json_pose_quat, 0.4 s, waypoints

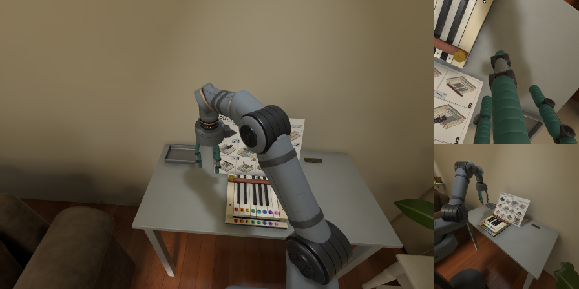R 565 246 207, 1 0 -100, -95 32 -1, 70. Base. Camera 24 176 799, 74 6 -67, 8 -100 0
{"arm": {"position": [0.565, 0.246, 0.207], "rotation": [0.002, -0.582, 0.813, -0.002], "gripper": 0.070}, "base": [0.000, 0.000, 0.000]}

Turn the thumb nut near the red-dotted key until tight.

{"done": true}
